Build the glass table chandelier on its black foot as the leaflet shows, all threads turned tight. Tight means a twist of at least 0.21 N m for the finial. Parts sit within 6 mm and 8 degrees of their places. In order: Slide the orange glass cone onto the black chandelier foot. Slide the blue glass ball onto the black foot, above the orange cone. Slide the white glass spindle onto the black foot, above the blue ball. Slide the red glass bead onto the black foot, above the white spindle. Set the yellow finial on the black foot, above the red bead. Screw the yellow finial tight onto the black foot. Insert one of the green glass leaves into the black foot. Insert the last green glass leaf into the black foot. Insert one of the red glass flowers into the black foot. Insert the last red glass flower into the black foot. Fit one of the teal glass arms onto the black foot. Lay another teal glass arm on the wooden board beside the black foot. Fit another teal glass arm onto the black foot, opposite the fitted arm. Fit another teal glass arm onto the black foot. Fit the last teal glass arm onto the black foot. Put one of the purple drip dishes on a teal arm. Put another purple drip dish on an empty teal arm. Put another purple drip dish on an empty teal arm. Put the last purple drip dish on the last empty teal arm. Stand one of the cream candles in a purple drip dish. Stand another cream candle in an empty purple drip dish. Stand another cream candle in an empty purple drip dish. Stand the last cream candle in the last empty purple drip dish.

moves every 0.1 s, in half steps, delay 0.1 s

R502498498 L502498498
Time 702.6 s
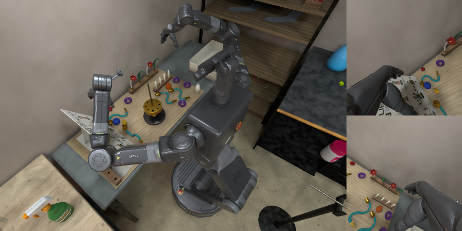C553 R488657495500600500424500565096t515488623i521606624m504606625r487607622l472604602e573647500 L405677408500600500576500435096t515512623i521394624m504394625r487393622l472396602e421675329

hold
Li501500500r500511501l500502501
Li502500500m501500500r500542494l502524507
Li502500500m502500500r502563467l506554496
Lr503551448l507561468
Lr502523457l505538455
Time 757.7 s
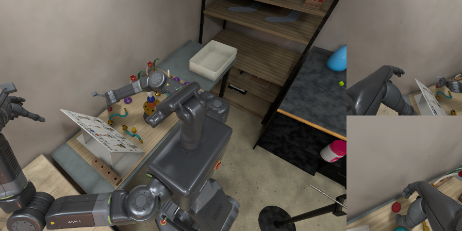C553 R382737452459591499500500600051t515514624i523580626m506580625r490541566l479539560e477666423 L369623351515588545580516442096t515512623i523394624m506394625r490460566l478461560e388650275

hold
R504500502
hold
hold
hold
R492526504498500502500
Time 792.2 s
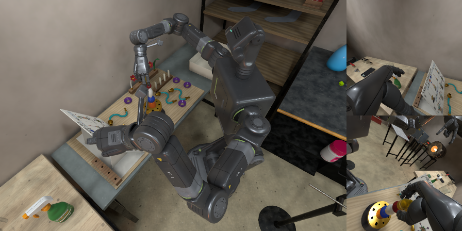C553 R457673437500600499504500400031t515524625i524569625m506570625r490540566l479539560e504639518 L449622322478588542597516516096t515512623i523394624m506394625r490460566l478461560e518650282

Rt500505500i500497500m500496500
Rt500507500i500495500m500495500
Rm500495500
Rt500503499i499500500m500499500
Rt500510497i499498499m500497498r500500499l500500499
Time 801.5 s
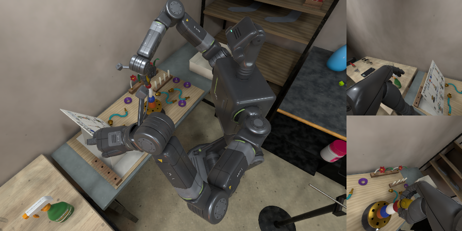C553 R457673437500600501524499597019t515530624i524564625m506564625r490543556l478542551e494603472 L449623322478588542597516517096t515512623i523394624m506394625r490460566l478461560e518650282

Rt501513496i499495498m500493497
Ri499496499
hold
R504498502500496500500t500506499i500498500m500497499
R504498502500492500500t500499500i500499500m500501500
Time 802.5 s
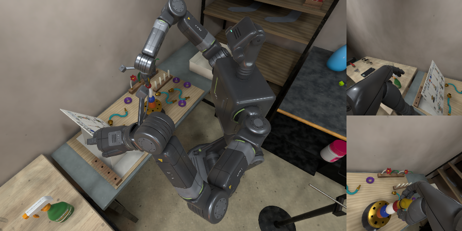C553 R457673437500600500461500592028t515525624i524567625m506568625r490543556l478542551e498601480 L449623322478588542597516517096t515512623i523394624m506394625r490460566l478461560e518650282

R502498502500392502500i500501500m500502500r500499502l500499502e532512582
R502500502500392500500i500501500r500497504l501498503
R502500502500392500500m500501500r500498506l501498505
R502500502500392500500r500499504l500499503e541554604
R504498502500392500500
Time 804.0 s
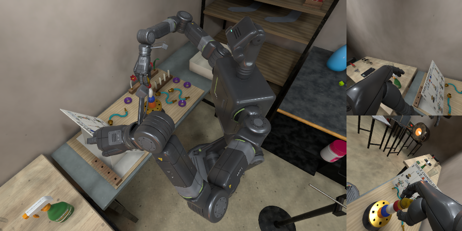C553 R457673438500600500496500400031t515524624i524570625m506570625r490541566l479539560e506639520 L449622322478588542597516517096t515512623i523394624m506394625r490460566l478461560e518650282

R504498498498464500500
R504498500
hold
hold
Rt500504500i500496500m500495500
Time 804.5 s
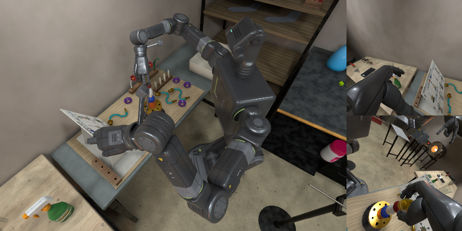C553 R457673437500600500504500400030t515524624i524570625m506569625r490541566l479539560e503640518 L449622322478588542597516517096t515512623i523394624m506394625r490460566l478461560e518650282

Rt500505500i500495500
Rm500495500
Ri499499500
Rt501515496i499494498m500493497r500500498l500500498
Rt503527490i498488496m499487494r500500497
Rt503529488i498487495m499486493l501500497
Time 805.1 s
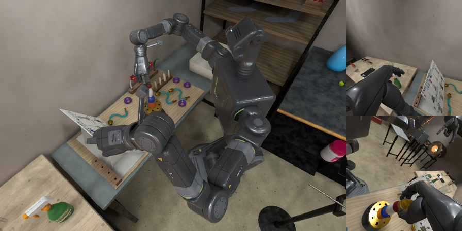C553 R457674437500600500504500400019t515530624i524564625m506564625r490541564l479539558e503640518 L449622322478588542597516516096t515512623i523394624m506394625r490460566l478461560e518650282

Rt502527490i498488496m499486494r500500497
R502496500500506502500t501518494i499492498m500489496r500500497l501500498
R502496498500518502500t501517494m500490496r500500497l500500498
R502496500500538500500t501516495i499493498r500500497l500500498
R502498500502568500500t501514496i499494499m500492497l500500498
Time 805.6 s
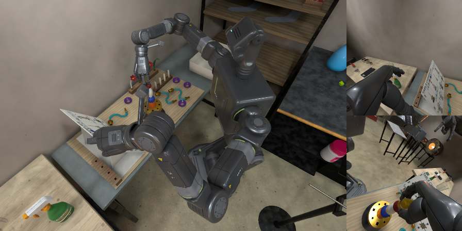C553 R457674437500600500484500401019t515530624i524563625m506564625r490540560l479540554e506640520 L449622322478588542597516517096t515512623i523394624m506394625r490460566l478461560e518650282

R502498500502590500500t501513496i499495499r500501497l500501498
R502498500500596500500l500501498e531478516
R502498502498598500500l500501498
R502498502500600500500t501514496r499501498
R502498500500600500500t500512497m499492497l500501499
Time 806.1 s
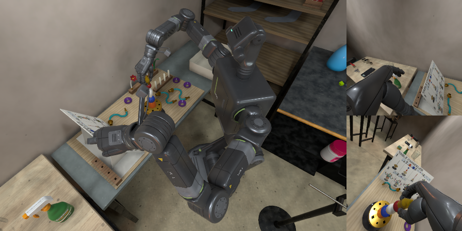C553 R457674437500600500420500440020t515530624i524564625m507565625r490541557l479541552e511635522 L449622322478588542597516517096t515512623i523394624m506394625r490460566l478461560e518650282

R502498500500602500500t501514496i499493498m499491497r499501499
R502498502500610500500t501517495m499490496r500502499e457440442
R502498502500616500500t501515496
R502498502500616500500t500513496i499494498m500492497
R502498502500616500500t500510497i499496498m500493497e445444401
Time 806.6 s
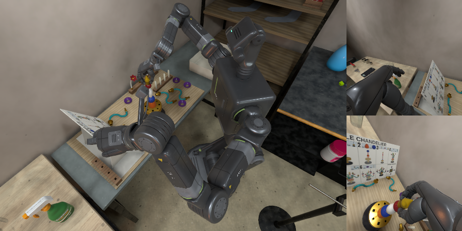C553 R457674437500600499409500542019t515530624i524563625m506565625r490543556l478542551e500621507 L449623322478588542597516517096t515512623i523394624m506394625r490460566l478461560e518650282

R502498504502616500500i499496499e463428392
R504496504502616500500t501512497e482422391
R504496504500616500500t501515496i499495499m499492497e493430394
R504496504500616500500t501518495i499493498m499491497e493454408
R504496504500616500500t501519494i499492497m500490496e492470417
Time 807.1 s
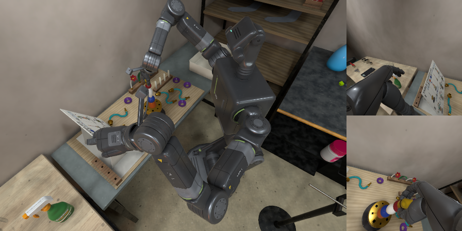C553 R457674437500600500480500598019t516529624i524563625m506564625r490543556l478542551e495605480 L449623322478588542597516517096t515512623i523394624m506394625r490460566l478461560e518650282

R504496504500598500500t501520493i498491497m500489496
R504496504500556500500t500519494i498493498m500490496
Rt501518494
Rt501517494m499491496
Rt501517495i499494498m499492497
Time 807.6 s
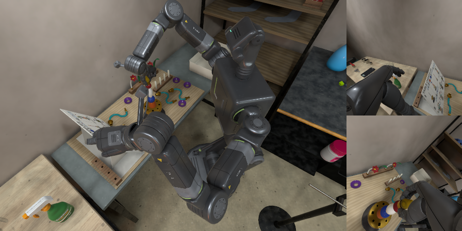C553 R457674437500600501525499597019t515529624i523563625m506564625r490543556l478542551e493604473 L449622322478588542597516517096t515512623i523394624m506394625r490460566l478461560e518650282

Rt500514496i499495498m500493497
R506496502498494500500t500506499i500498500m500497499
R506496502498490500500t500499500i500501500m501500500
R506498502498468500500i500501500m500501500e510492508
R504498502500440500500t499499500i500502500m500502500
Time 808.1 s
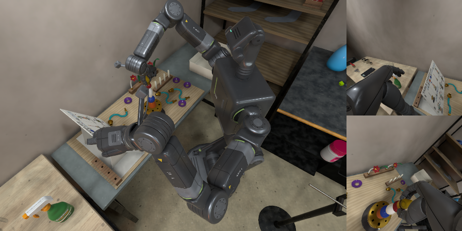C553 R457674437500600500511500599023t516526625i524565625m507565625r490543556l478542551e494603474 L449622322478588542597516517096t515512623i523394624m506394625r490460566l478461560e518650282

R502498502500414500500t499499500i500502500m500503500
R502500502498398500500t499497500i500503500m500504500
R502500502498392500500i500503500e530504574
R502500504498390500500t500498500
R502498502500390500500m500501500r500498502l500499502
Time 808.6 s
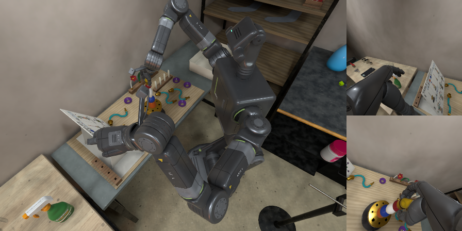C553 R457674437501600500428500569030t515524624i524569625m507569625r490543556l478542551e501604489 L449623322478588542597516516096t515512623i523394624m506394625r490460566l478461560e518650282

R502498502500392500500r500499504l501497503e539540600
R502498502500392502500r500498507l501498505
R502498502500392500500
R504498502500396500500r500500504l500500502e542570588
R502498502498398500500r500500502l500500502
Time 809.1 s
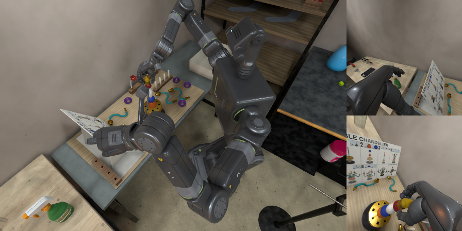C553 R457674437500600501401500490031t515524624i524569625m507569625r490541563l479539556e510618514 L449622322478588542597516517096t515512623i523394624m506394625r490460566l478461560e518650282

R502498502498402500500r500500502
R500500502498406500500l500500502e518552537
R500500500500408500500r500500502l500500502e501550522
R500498498500408500500r500499501e481560511
R502500500500406500500r500499501e466562498
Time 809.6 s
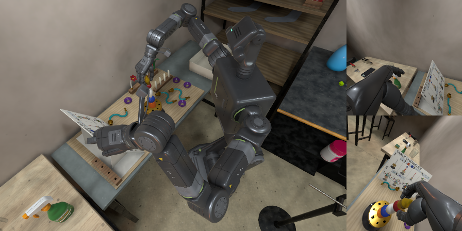C553 R457674437500600500448500415031t515524624i524569625m507569625r490541566l478539559e512633522 L449622322478588542597516517096t515512623i523394624m506394625r490460566l478461560e518650282

R502498502500400500500
R502498500500398500500
R502498498498430500500
R502498498498468500500
hold
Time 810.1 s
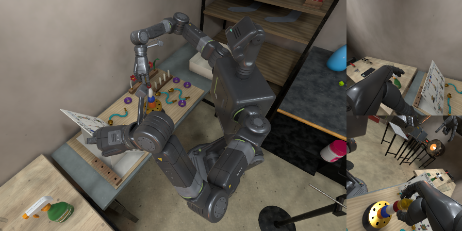C553 R457674437501600500504500400031t515524624i524569625m507569625r490540566l478539559e504639518 L449623322478588542597516517096t515512623i523394624m506394625r490460566l478461560e518650282

R504498502500500502500
R504498502
hold
Rt500506500i500496500m500495500
hold
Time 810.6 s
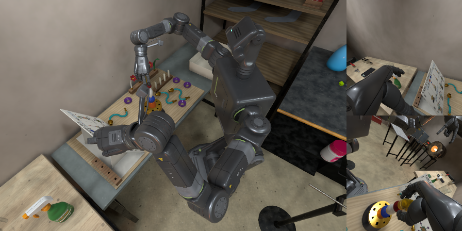C553 R457674438500600500504500400026t515526625i524567625m507567625r490540566l478539559e504639518 L449622322478588542597516517096t515512623i523394624m506394625r490460566l478461560e518650282

Ri500495500m500495500
Rt500504499i500499500m500498499
Rt501513496i499496498m499495497r500500497l501500498
Rt502520493i499492497m499492496
Rm499491496r500500497l501501497
Rt502520493i499490497m500490496r500500497
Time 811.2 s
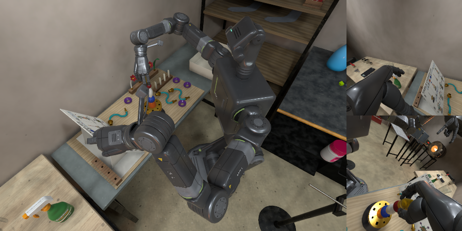C553 R457674438500600500504500400020t515530624i524565625m506565625r490540563l479539557e504639518 L449622322478588542597516516096t515512623i523394624m506394625r490460566l478461560e518650282

R502496498500506500500t502521493i498489497m500489496r500500497l501500498
R502496498500520500500r500500497l500500498
R504498498502542500500t503521493r500500497l500500498
R502498500502570500500e537482522
R502498500500590500500t503519494i499491498m500491497r500501497l500501498
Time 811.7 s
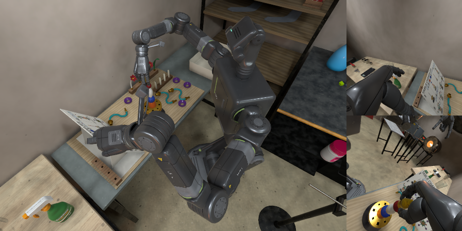C553 R457674437500600500482501402019t515530624i524564625m506564625r490540559l479540554e508638521 L449622322478588542597516516096t515512623i523394624m506394625r490460566l478461560e518650282

R504498500500596502500t502518494l500501498
R502498500500598500500t502519494l500501498e518470503
R502498500500598500500t503520493i498490497m499490496r499501499
R502498500500596500500t503521493i498489497m499489496l500501499
R502498500500600500500t503520493i498490497m499490496r500501499
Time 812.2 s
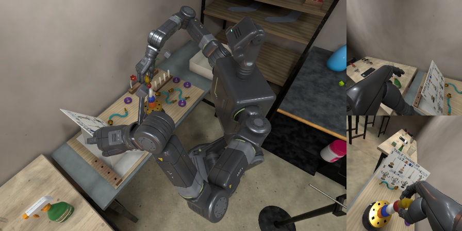C553 R457674437500600500410500456019t515531624i524565625m506565625r490541557l478541551e511630521 L449622322478588542597516517096t515512623i523394624m506394625r490460566l478461560e518650282

R502498502500608500500t502518494r500502499e459436440
R502498502500614500500i498491497m500491497
R502498502500616500500t501514496i499492498m500493498e449428405
R502498502500616500500m500494498e455430394
R502498502500616500500
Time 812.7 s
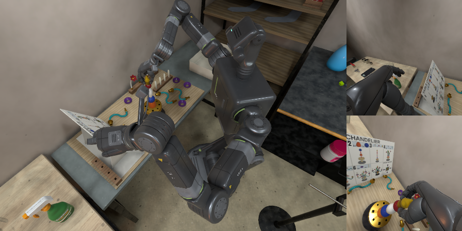C553 R457674437500600500409500542020t515530624i524565625m506564625r490543556l478542551e500613500 L449623322478588542597516517096t515512623i523394624m506394625r490460566l478461560e518650282

R502498502500616500500e463464400
R502498504500616500500e477460403
R504498504500616500500e485464409
R504498504500614500500t502516495e490472419
R504498504500598500500
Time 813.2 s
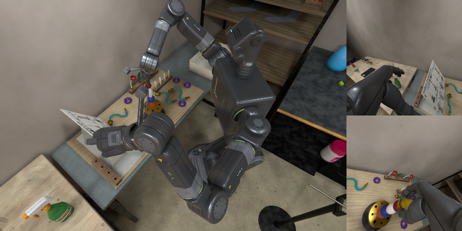C553 R457674437500600500500500600020t515530624i524564625m506564625r490543556l478542551e494604476 L449623322478588542597516517096t515512623i523394624m506394625r490460566l478461560e518650282

R504496504500556500500
R504498504500518500500t501515496
hold
hold
R504498504498494500500t501513496i498495498m500496498
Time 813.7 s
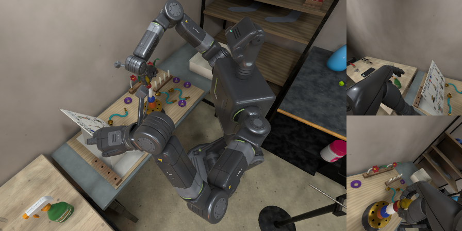C553 R457674437500600501525499597020t515529624i524564625m506563625r490543556l478542551e493604473 L449622322478588542597516516096t515512623i523394624m506394625r490460566l478461560e518650282

R504498504498486500500t500505498i499498499m500498499
R504498504500462500500t500499500i500501500m500501500
R504498504500434500500e517490523
R504498504498410500500t499499500i501502500m500502500
R502498502498398500500t499498500i500502500m500503500
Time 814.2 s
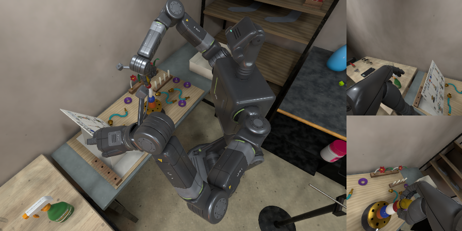C553 R457674437500600500493500600023t516527624i524566625m506565625r490543556l478542551e496602478 L449623322478588542597516517096t515512623i523394624m506394625r490460566l478461560e518650282

R500498502500392500500t499497500i500504500m500504500e528506574
R500500504500392500500i500503500
R502498502500390500500m500502500r500499502l500500502e537528596
R504498502500390500500r500498506l501498505
R504498502500392500500m500501500r500498504l500499503e543556602
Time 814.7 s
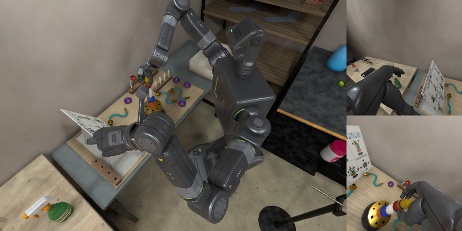C553 R457674437500600500414500551030t515524624i524570625m506569625r490542557l478542552e504608500 L449622322478588542597516516096t515512623i523394624m506394625r490460566l478461560e518650282

R502498502498392500500r500497504l501498505
R502498502498394500500r500498504e544572586
R502498502498398502500i499500500l501499504
R502500502500404500500l500500502
R502500500500408500500r500501501
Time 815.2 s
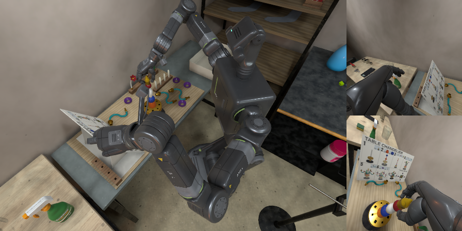C553 R457674438500600500412500453031t515524624i524570625m506570625r490539564l479539559e514625520 L449622322478588542597516517096t515512623i523394624m506394625r490460566l478461560e518650282

R500498500500408500500r500501501e497552520
R500498500498408500500r500501501e480560509
R500498500500406500500r500500501e466554496
R502500502500398500500r500500501
R502498500500402500500
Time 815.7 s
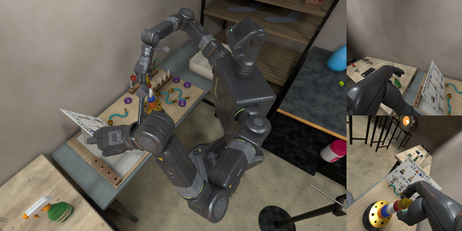C553 R457674438500600501476501403031t515524624i523570625m506570625r490540566l478539559e508638521 L449622322478588542597516517096t515512623i523394624m506394625r490460566l478461560e518650282

R502498498498436502500
hold
hold
hold
Rt500501500
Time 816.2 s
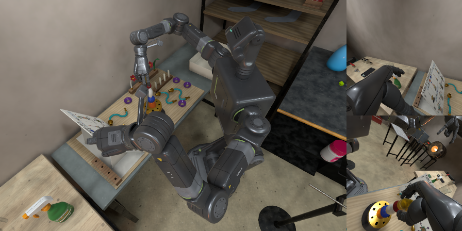C553 R457674437500600500504500400031t515524624i523570625m506570625r490540566l478539559e504639518 L449622322478588542597516516096t515512623i523394624m506394625r490460566l478461560e518650282

Rt500505500i500496500m500496500
hold
Rt500505500i500496500m500496500
Rt500501500i501500500m501500500
Rt501510497i500496499m500496498r500500499l500500499
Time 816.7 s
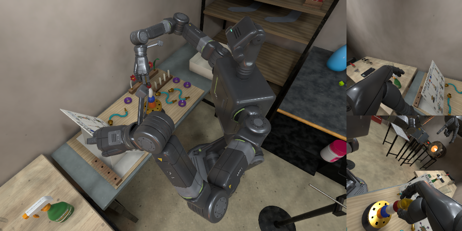C553 R457674437500600500504500400022t515529624i524566625m507567625r490540566l478539559e504639518 L449622322478588542597516517096t515512623i523394624m506394625r490460566l478461560e518650282

Rt502523492i499490497m499490496r500500497l500500497
Rt503532487i498485495m499485494l501500497
Rt503530487m499485494r500500497
Rt503530487i497485495m500484493r500500497l501501498
Rt503529488m500485494l501501498
R504496498500508500500t503527489i498486495r500500497l500500498
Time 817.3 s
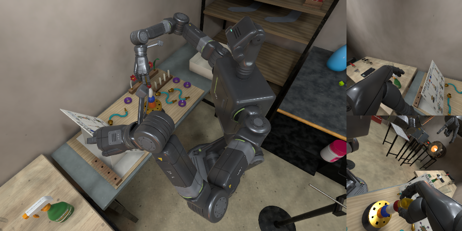C553 R457674438500600500504500400018t515532624i524564625m506565624r490540561l479540555e504639518 L449622322478588542597516516096t515512623i523394624m506394625r490460566l478461560e518650282

R504496498500522500500t503525490i498487496m500487495r500500497l500500498
R502498500500548500500t502522492i498489497m500489496l500500498
R502498500502576500500t503520493i498491497m500490496r500501498l500501498e537482522
R502498500500594500500t502517495i498492498m500491497l500501498
R502498500500598500500t502515495i498493498m500492497r500501498e531472514
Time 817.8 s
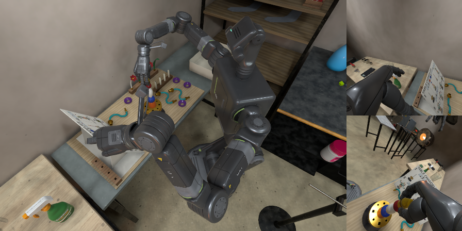C553 R457674438500600501463501407019t515531624i524564625m506566625r490540558l479541552e511637522 L449622322478588542597516516096t515512623i523394624m506394625r490460566l478461560e518650282

R502498500500596500500t502514495r499501499l500501499
R502498500500598500500t502514496i499493498r499501499
R502498500500598500500t502517494i499491497m499490496r499502499
R502498502500600500500t502521493i498489497m499488496e472444457
R502498502500608500500
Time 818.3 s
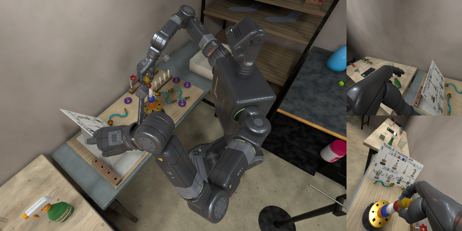C553 R457674437500600500403500476019t516531624i524564625m506565625r490542556l478542551e509627518 L449622322478588542597516517096t515512623i523394624m506394625r490460566l478461560e518650282

R500496502500614500500t502523492
R500498502500616500500t501522492i498488496e449430401
R500498502500616500500t501520493i498489497m500490496e457430394
R502496504500618500500t501519494i498491497m500492497
R502498504500618500500t500517494i498492497m501493497e463464402
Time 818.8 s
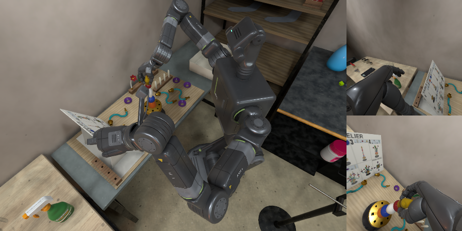C553 R457674437500600500422500563018t516531624i524564625m505564625r490543556l478542551e498611494 L449623322478588542597516517096t515512623i523394624m506394625r490460566l478461560e518650282

R502498504500616500500t500516495i499493498e477462405
R504498506500616500500t500515495m500494497e489462411
R504496506500616500500t501516495e492472421
R504496504500590500500t501517495
R504496504500548500500
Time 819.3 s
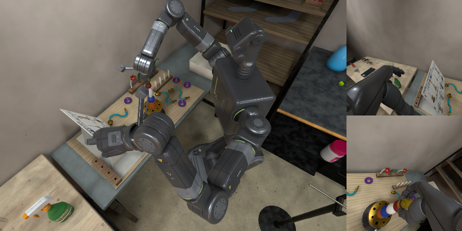C553 R457674437500600500513500599019t515530624i524564625m506564624r490543556l478542551e494603474 L449623322478588542597516517096t515512623i523394624m506394625r490460566l478461560e518650282

Rt502518495i498493498m500493498
hold
hold
R504498504500494500500t501513496i499495498m500496498
R504498504500486500500t500504499i500498499m500498499
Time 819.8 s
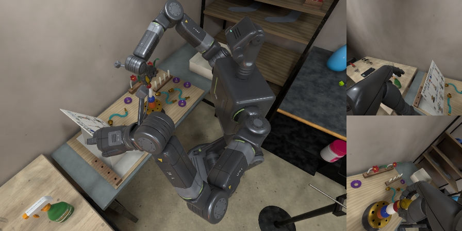C553 R457674437500600500525500597019t515530624i524564625m505564625r490543556l478542551e493604473 L449622322478588542597516517096t515512623i523394624m506394625r490460566l478461560e518650282

R504498504498462500500t500499500i500501500m500501500
R504498504498436500500t499499500i500501500m500501500
R504498504498410500500t499499500i500502500m500502500e522492543
R504500504500398500500t499499500i500503500m500503500
R502500504500390500500t499498499i500503500m500503500
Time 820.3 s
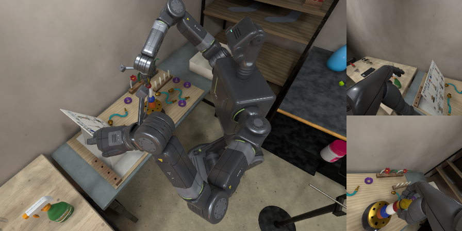C553 R457674437500600500475500597025t516526625i524566625m505566625r490543556l478542551e497602482 L449622322478588542597516516096t515512623i523394624m506394625r490460566l478461560e518650282

R502500502500390500500t499497499e534518586
R502498502500392500500i500501500m500501500r500499502l500499502
R502498500500392500500t500499500i500501500m501501500r500499504l500499503
R502498502498390500500r501497505l501498506e545558604
R502498502498392500500i499501500r500499506l500499504
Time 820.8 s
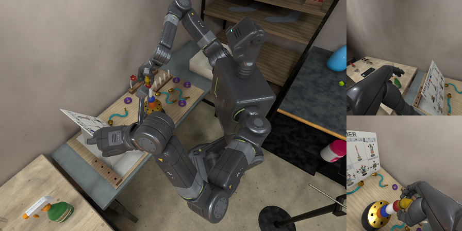C553 R457674437500600500406500533030t515524624i524568625m506569625r490541559l478541553e507612506 L449622322478588542597516517096t515512623i523394624m506394625r490460566l478461560e518650282

R504498502500396500500m500501500l500500503
R504498502500400500500r500501503l500500502
R502498500498404500500r500500502e528558549
R500498500498406500500r500500502
R500498500500408500500l501500501e497554520
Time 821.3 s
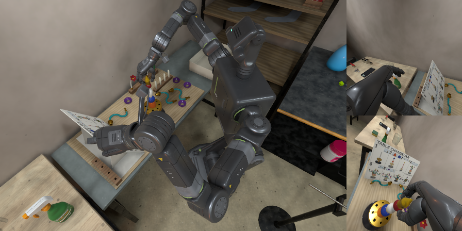C553 R457674438500600500420501439031t515524624i523569625m506570625r490540565l478540558e514627521 L449622322478588542597516516096t515512623i523394624m506394625r490460566l478461560e518650282

R500498500500408502500r500500501e479568511
R502500502500406500500
R502500502500398500500l500499501
R502498500498402500500
R502498498498438500500
